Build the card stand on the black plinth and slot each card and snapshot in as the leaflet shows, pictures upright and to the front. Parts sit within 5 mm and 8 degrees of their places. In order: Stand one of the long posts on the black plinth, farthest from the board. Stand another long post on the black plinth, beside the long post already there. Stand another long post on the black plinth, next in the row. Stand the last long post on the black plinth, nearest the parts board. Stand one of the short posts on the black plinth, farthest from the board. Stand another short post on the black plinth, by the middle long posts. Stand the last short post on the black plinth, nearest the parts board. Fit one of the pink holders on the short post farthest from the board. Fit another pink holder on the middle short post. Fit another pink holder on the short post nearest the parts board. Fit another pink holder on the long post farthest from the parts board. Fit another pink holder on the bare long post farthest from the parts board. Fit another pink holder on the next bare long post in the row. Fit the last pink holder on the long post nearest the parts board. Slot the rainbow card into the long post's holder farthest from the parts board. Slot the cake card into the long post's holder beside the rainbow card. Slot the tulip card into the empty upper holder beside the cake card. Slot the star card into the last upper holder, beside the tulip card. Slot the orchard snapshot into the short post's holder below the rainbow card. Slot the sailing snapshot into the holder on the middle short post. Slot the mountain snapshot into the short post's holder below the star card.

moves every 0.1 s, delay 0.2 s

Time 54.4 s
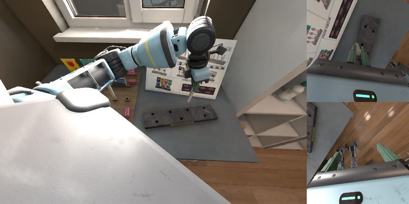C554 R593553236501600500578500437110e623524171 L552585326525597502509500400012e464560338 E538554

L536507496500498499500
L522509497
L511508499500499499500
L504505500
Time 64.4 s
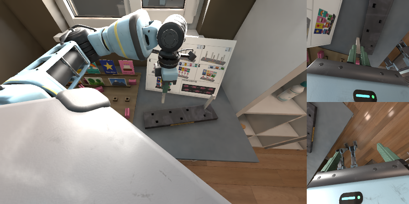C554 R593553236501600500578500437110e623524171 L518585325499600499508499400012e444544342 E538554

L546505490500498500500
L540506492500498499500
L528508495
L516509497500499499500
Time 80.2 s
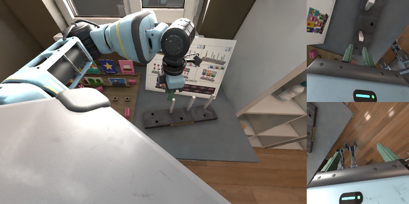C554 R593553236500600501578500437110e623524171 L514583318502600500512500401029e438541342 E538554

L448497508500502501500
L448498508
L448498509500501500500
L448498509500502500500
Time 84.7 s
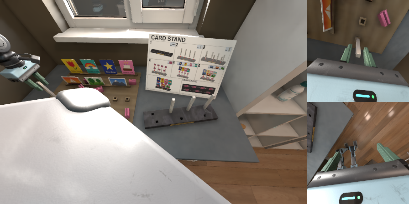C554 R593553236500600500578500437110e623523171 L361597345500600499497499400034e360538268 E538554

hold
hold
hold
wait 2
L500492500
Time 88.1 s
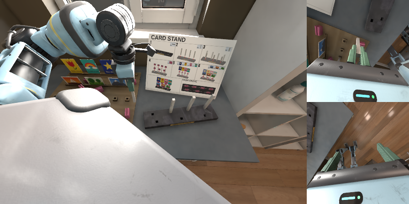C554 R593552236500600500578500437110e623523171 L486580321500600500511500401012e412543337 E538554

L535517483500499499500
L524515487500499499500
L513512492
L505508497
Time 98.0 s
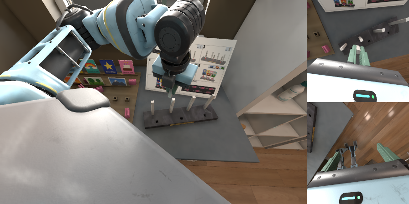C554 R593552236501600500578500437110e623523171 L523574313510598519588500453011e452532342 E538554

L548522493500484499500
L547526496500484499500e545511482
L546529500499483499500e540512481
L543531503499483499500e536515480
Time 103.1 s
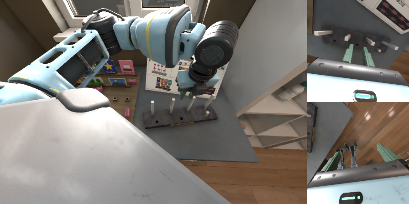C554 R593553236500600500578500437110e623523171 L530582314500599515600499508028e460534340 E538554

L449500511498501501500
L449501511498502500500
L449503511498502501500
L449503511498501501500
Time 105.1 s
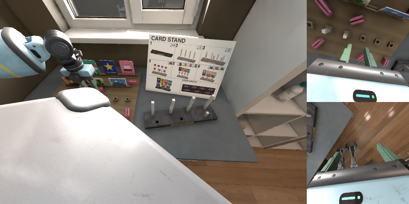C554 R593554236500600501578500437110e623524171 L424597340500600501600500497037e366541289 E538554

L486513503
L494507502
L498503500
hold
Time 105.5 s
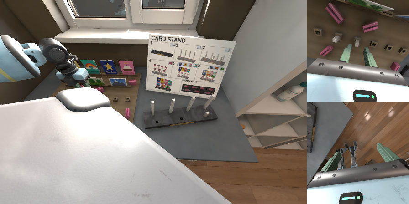C554 R593554236500600500578500437110e623524171 L414604342500600500600500495037e364539284 E538554

hold
hold
L499505501
L498510501
L499513501e501504502
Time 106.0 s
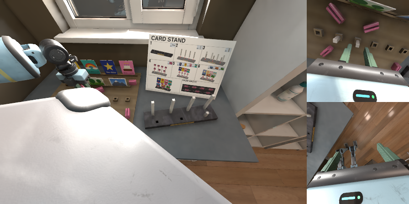C554 R593554236500600500578500437110e623524171 L414604342500600500600500495037e364539284 E538554

L500514501
L500513501500499500500
L500511500
L500508500
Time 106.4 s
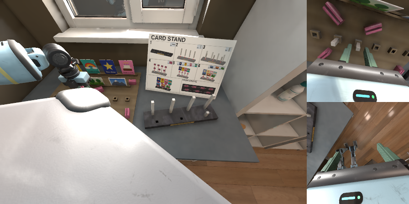C554 R593553236500600500578500437110e623523171 L413609342500600500600500495037e364539284 E538554

L500505500
hold
hold
L500500500500500500463
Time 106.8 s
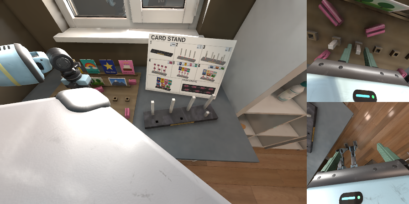C554 R593553236500600500578500437110e623523171 L413612342500600500600500496037e364539285 E538554

hold
hold
hold
hold
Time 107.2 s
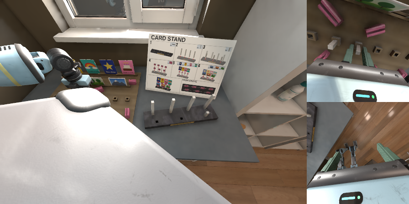C554 R593553236500600500578500437110e623523171 L413613342500600500600500496019e364539285 E538554

hold
hold
hold
L500492500
L500482500
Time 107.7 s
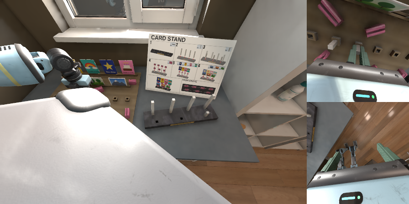C554 R593553236500600500578500437110e623523171 L413613342500600500600500496011e364539285 E538554

L501473499
L501467499e499502496
L507465500e500503501
L515466500e504501511
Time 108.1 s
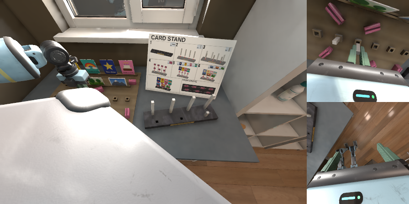C554 R593553236500600500578500437110e623523171 L414604342500600500600500496011e364538284 E538554

L526466497499499500500e506500518
L535465493499498500500e509499524
L541467489500498500500e512500529
L544472485500498500500e515502533
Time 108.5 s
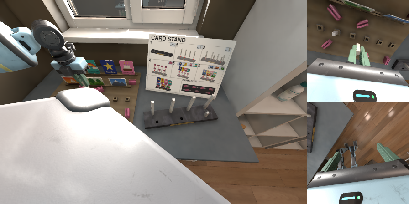C554 R593553236500600500578500437110e623523171 L422588341500600500600500497011e365539287 E538554

L546477483500498500500
L547482481
L548485479499499500500
L548488478500498500500
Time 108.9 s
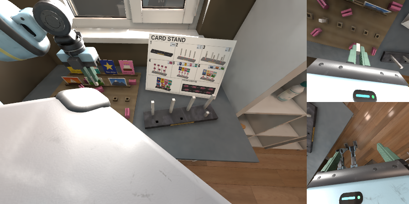C554 R593553236501600500578500437110e623523171 L444576333500600500600500500011e374539305 E538554

L548491478500498500500
L549494477500498500500
L550498477
L550501478500498499500e553493535
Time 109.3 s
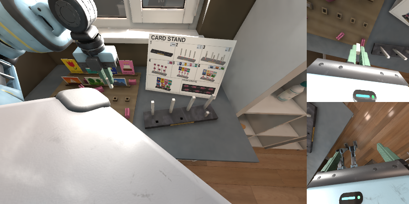C554 R593553236501600500578500437110e623523171 L462572324499600500600501503011e386538319 E538554

L550503479e555493530
L550506480500498499500e558494525
L550509480499498500500
L550512482500498500500
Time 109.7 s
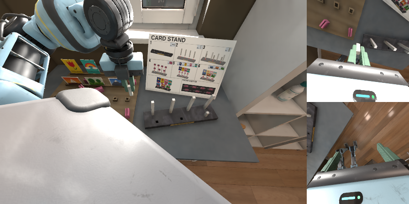C554 R593553236500600500578500437110e623523171 L484573314500600500600500505011e409535335 E538554

L550516484500498499500
L549518486500498499500
L548522489500498499500
L547526493
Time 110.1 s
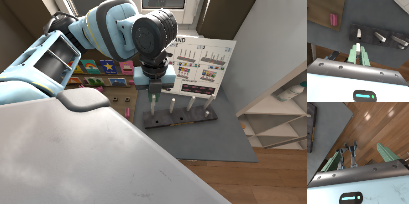C554 R593553236501600500578500437110e623524171 L506579306499600500600501508011e436536342 E538554

L545530497500498499500e540512496
L542533502
L537534507501498499500
L530533510
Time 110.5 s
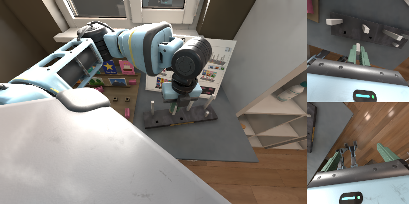C554 R593553236500600500578500437110e623523171 L526590302499600499599501511011e457541341 E538554

L519526510
L509519508
L503510505
L501504503500499500500
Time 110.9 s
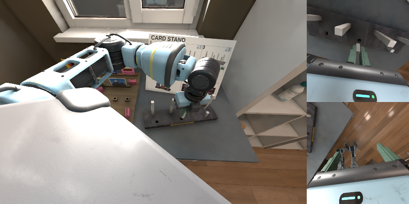C554 R593553236500600500578500437110e623524171 L537603305500600500599500512011e467548339 E538554

hold
hold
L500500500
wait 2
L500504501
L499509501
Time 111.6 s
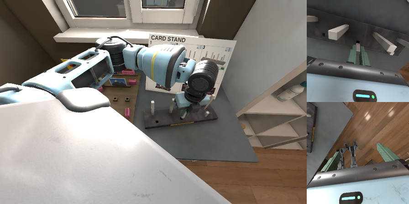C554 R593553236500600500578500437110e623524171 L538605306500600500599500513011e467550339 E538554

L499510501499500500500
L500508500
L500507500
L500506500
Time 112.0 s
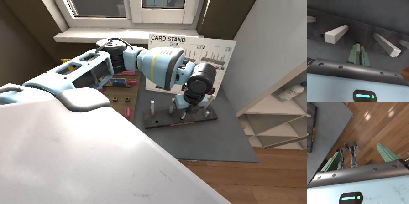C554 R593553236500600500578500437110e623524171 L538608306500600499599500513011e467551338 E538554

L500507500
L500509500
L500510500
L500508500e501500500
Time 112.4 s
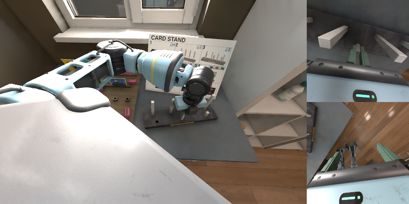C554 R593553236500600500578500437110e623524171 L538611306500600499599500513011e467553338 E538554

hold
L501501500
hold
L500501500
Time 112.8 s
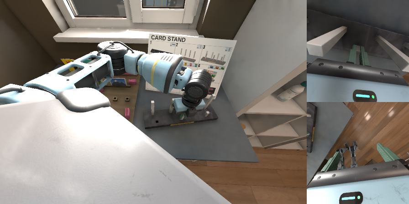C554 R593553236500600500578500437110e623523171 L538613306500600499599500513011e467553338 E538554

L500501500500500499517
hold
L500501500500500500500
hold
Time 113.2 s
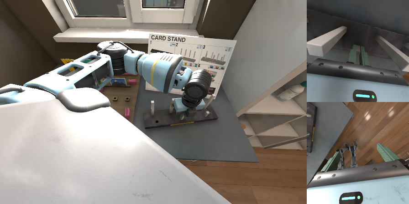C554 R593553236500600500578500437110e623523171 L538614306501600499599500513018e467553338 E538554

hold
hold
L500492500
L500482500
L500470500
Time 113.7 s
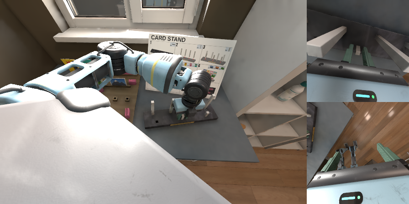C554 R593553236500600500578500437110e623523171 L538614306500600499599500513028e467553338 E538554

L500460500
L500453499
L500451499e501473501
L500459500e502476500
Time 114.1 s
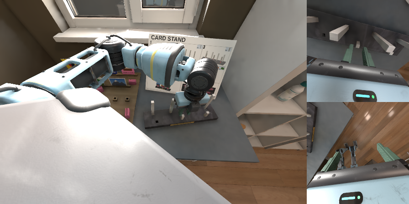C554 R593553236500600500578500437110e623523171 L538602306500600499599500513028e467548339 E538554

L498468502e500483500
L489480506e491489502
L479487512501501500500
L466495518502502500500
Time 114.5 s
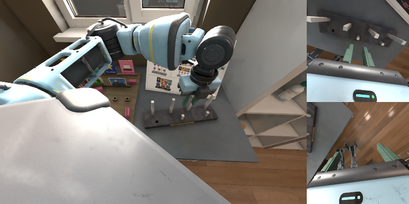C554 R593553236500600500578500437110e623523171 L537582307500600500599500513028e465537340 E538554

L457499521502502500500
L452502521502502501500
L450504520502502501500
L450506519502501501500
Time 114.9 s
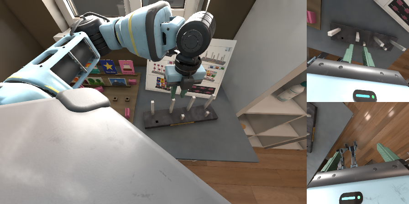C554 R593553236500600501578500437110e623523171 L524580314501600502599499511028e453537342 E538554

L449506518502501501503e443500493
L448506517502502501500
L449506516502502500500
L449507515502502500500
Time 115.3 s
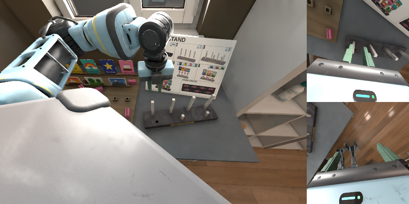C554 R593553236500600501578500437110e623523171 L502582323500600505600500509030e428538341 E538554

L449508514502502501500
L448508513502502501500
L448508512502501501503
L448508511502501500500
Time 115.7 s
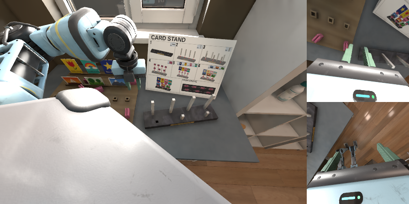C554 R593553236500600501578500437110e623523171 L479585330500600508600499505031e403540332 E538554

L448508511502502500500
L447508510502502500500
L447508509502502501500e463499450
L448509508503502501500
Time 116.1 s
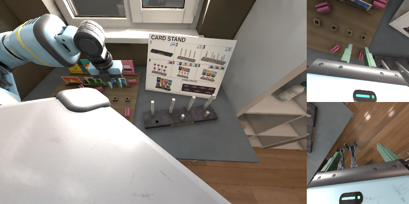C554 R593553236500600501578500437110e623523171 L457589335500599512600499503034e380539314 E538554

L449509507
L447509506502501500503
L447510505502502500500
L448511504503502500500e489499455
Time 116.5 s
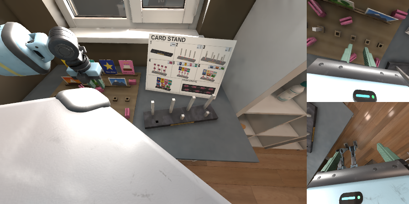C554 R593553236500600501578500437110e623523171 L431593340500599515600500500035e364538286 E538554

L448511503503502500500e492502458
L452512501e494501463
L458512500502501500500e497500470
L470511499
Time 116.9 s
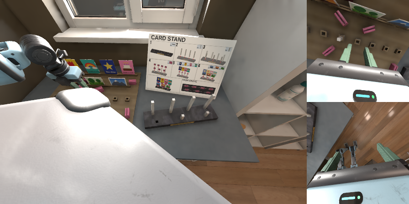C554 R593553236500600501578500437110e623524171 L410597341501598519600500497037e361538271 E538554

L483510499
L493506500
L497503501
L499501501501501500500
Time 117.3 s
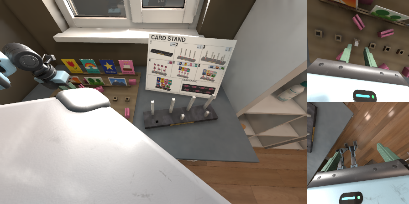C554 R593552236500600501578500437110e623523171 L397602341501598520600499496037e360537262 E538554

L500500500
L500500499500500500500
L500500500
hold
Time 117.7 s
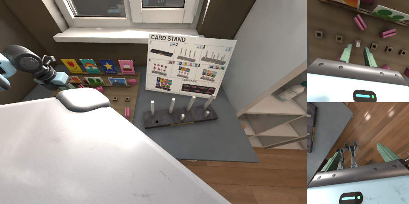C554 R593552236500600500578500437110e623523171 L396603341501598521600500495037e360537262 E538554

hold
L500504501
L500509503500500501500
L500513504
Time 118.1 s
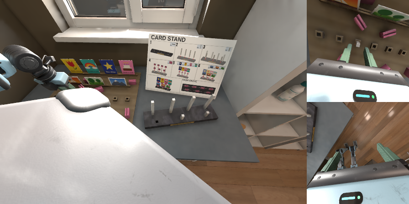C554 R593553236500600500578500437110e623523171 L396603341501598521600500495037e360537262 E538554

L500515503
L500514502e500506504
L501512502
L500508502
